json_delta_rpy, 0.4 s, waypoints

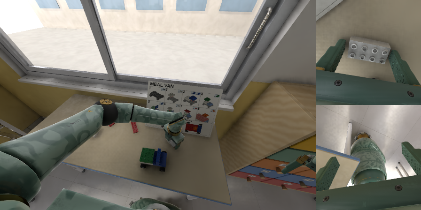R 295 -441 201, -16 1 -99, -76 -64 12, 110. L 452 -8 19, 0 -1 -100, -70 -72 1, 77. Base. Camera 161 16 615, 68 14 -72, 20 -98 0

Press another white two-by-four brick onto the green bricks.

{"right": {"position": {"x": -0.1, "y": 0.1, "z": 0.0}}, "left": {"position": {"x": 0.5, "y": 0.7, "z": 0.0}, "rotation": {"roll": 0.0, "pitch": 0.0, "yaw": 0.5}, "grip": 0.50}, "base": {"forward": 0.1, "left": -0.2, "turn_left": 0.0}}
